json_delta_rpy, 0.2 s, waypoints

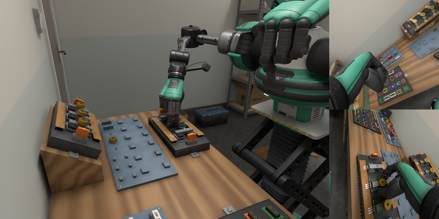R 429 -128 72, 1 0 -100, 63 78 0, 33, tips 15 22 124, 24 71 125, 6 71 125, -10 40 66, -21 39 60. L 431 243 305, 0 0 -100, -100 1 0, 0, tips 21 -44 81, 17 -48 125, 6 -43 74, -10 -40 66, -22 -38 60. Base. Camera 736 500 387, -36 -85 -38, -92 39 0

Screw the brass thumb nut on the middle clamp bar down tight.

{"right": {"position": {"x": 1.4, "y": -0.5, "z": 0.7}, "rotation": {"roll": 0.5, "pitch": 0.1, "yaw": 21.0}, "thumb": {"thumb_x": 0.2, "thumb_y": 0.1, "thumb_z": 0.0}, "index": {"index_x": 0.0, "index_y": 0.1, "index_z": 0.0}, "ring": {"ring_x": 0.0, "ring_y": 0.1, "ring_z": 0.2}, "little": {"little_x": 0.1, "little_y": 0.5, "little_z": 0.2}}, "left": {"position": {"x": 0.4, "y": -0.2, "z": 0.3}, "thumb": {"thumb_x": 0.4, "thumb_y": -0.2, "thumb_z": -0.1}, "index": {"index_x": -0.1, "index_y": -0.1, "index_z": 0.1}, "middle": {"middle_x": 0.0, "middle_y": 0.0, "middle_z": -0.1}, "ring": {"ring_x": 0.0, "ring_y": 0.0, "ring_z": -0.1}, "little": {"little_x": 0.0, "little_y": 0.0, "little_z": -0.1}}, "base": {"forward": 0.1, "left": 0.0, "turn_left": 0.0}}
